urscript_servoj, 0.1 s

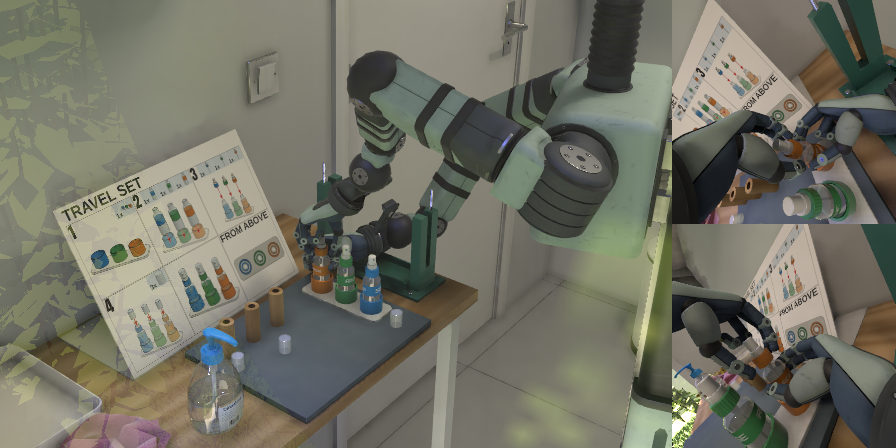R joints 59 29 52 69 -55 -12 -10, 514 -26 69, -6 100 -3, 100 6 0, 24, tips 10 21 104, 18 57 105, 2 57 105, -8 36 47. L joints 111 -9 46 95 49 18 12, 513 -21 103, 0 0 -100, -100 1 0, 31, tips 13 -17 104, 20 -61 105, 5 -61 105, -8 -34 55. Torso joints 799. Base. Camera -62 1332 953, 33 -81 -48, -93 -37 0
servoj([1.0345, 0.5137, 0.9011, 1.1967, -0.9653, -0.2070, -0.1814]) # right
rq_move(179) # right
set_thumb([0.010, 0.021, 0.104]) # right
set_index([0.018, 0.057, 0.105]) # right
set_middle([0.002, 0.057, 0.105]) # right
set_ring([-0.008, 0.036, 0.047]) # right
servoj([1.9443, -0.1486, 0.8052, 1.6504, 0.8615, 0.3207, 0.2067]) # left
rq_move(157) # left
set_thumb([0.013, -0.017, 0.104]) # left
set_index([0.020, -0.061, 0.105]) # left
set_middle([0.005, -0.061, 0.105]) # left
set_ring([-0.008, -0.034, 0.055]) # left
set_torso([0.799])
set_base([0.000, 0.000, 0.0000])

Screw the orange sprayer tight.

servoj([1.0327, 0.5129, 0.9010, 1.1940, -0.9635, -0.2071, -0.1807]) # right
rq_move(225) # right
set_thumb([0.014, 0.059, 0.085]) # right
set_index([0.017, 0.037, 0.097]) # right
set_middle([0.004, 0.038, 0.095]) # right
set_ring([-0.008, 0.037, 0.047]) # right
servoj([1.8644, -0.3122, 0.8649, 1.4203, 1.1934, 0.1500, 0.5932]) # left
rq_move(158) # left
set_thumb([0.012, -0.018, 0.104]) # left
set_index([0.020, -0.062, 0.105]) # left
set_ring([-0.008, -0.034, 0.056]) # left
set_base([0.000, 0.000, -0.0005])
